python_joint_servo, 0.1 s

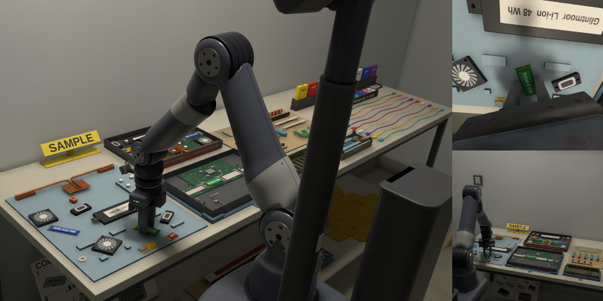R joints -7 41 99 0 40 164, 466 52 19, -1 0 -100, 39 -92 0, 29. Torso joints 492. Base. Camera -409 768 809, 59 -67 -44, -71 -70 10
arm.servo_j([-0.129, 0.720, 1.727, -0.005, 0.701, 2.869])
arm.gripper.move(0.029)
torso.move(0.492)
base.move(0.000, 0.000, 0.000)

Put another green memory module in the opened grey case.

arm.servo_j([-0.129, 0.672, 1.723, -0.007, 0.753, 2.871])
arm.gripper.move(0.021)
